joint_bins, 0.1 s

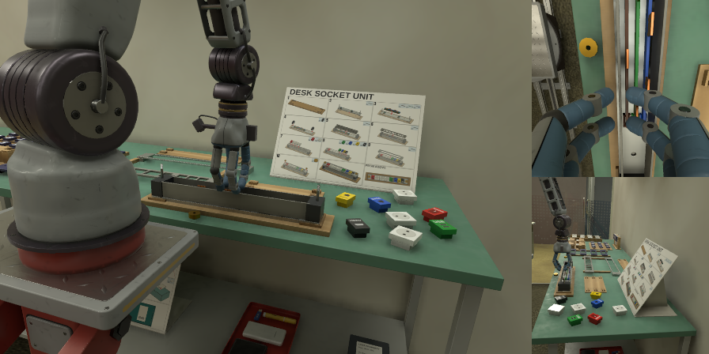R joints 17 17 143 2 21 -19, 603 -91 75, 0 2 -100, 100 1 0, 12, tips 18 -14 146, 18 14 146, -18 14 146, -18 -14 146. Torso joints 392. Base. Camera -65 -368 322, 91 27 -30, 30 -95 4

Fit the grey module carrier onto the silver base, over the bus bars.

127 126 127 128 131 130 26 128 127 128 128 129 128 128 129 128 128 127 128 128 128 128 128
